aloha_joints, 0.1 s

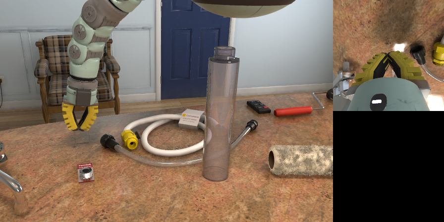R joints 84 32 22 -11 4 -14 -136, 82 -436 66, 1 -18 -98, -11 98 -18, 0. Torso joints 779. Camera 839 -372 403, -91 19 -38, 20 98 1
[1.462, 0.555, 0.376, -0.195, 0.078, -0.243, -2.380, 0.00, 0.779]

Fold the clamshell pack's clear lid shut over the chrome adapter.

[1.319, 0.574, 0.465, -0.199, -0.002, -0.247, -2.358, 0.00, 0.778]
